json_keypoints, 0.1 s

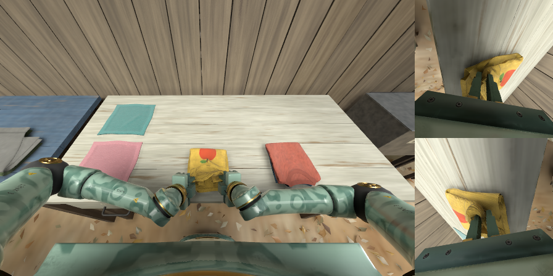R 352 -60 820, 59 26 -76, -79 1 -61, 12. L 343 63 824, 60 -26 -75, 78 1 62, 12. Base. Head 0 52. Camera 137 0 1379, 61 0 -79, 0 -100 0
{"right": {"points": [280.4, -91.6, 911.7, 364.3, -60.4, 830.2, 338.7, -60.0, 810.4]}, "left": {"points": [270.9, 94.8, 915.0, 355.6, 63.3, 834.5, 330.3, 62.9, 814.4]}, "base": [0.0, 0.0, 0.000], "head": [-0.001, 0.909]}

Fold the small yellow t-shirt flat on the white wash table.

{"right": {"points": [278.3, -92.3, 911.9, 363.4, -61.1, 831.4, 335.7, -60.7, 809.8]}, "left": {"points": [268.9, 95.6, 914.2, 355.3, 64.5, 835.0, 327.9, 64.0, 813.1]}, "base": [-0.1, 0.0, 0.000]}
